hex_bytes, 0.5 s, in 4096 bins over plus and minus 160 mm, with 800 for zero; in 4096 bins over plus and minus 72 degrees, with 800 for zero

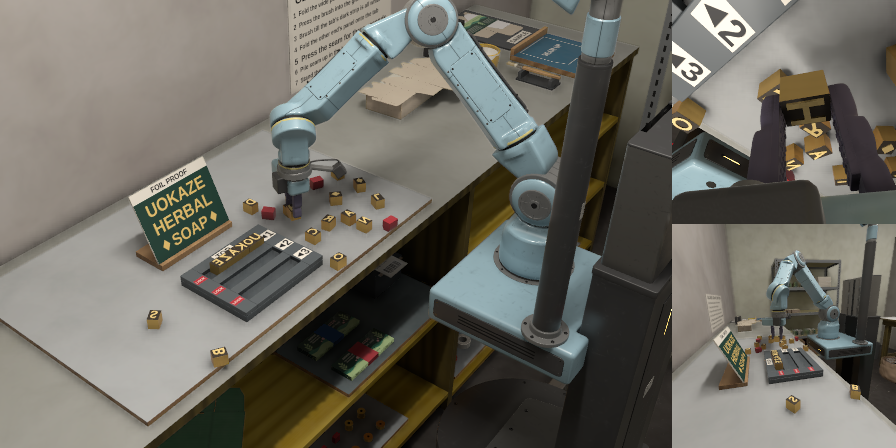R -83 975 1439, 0 100 0, -42 0 91, 26. Camera 1064, 0 57 82, 100 0 0

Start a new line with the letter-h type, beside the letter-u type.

AEE5918657FF7F5568FFF
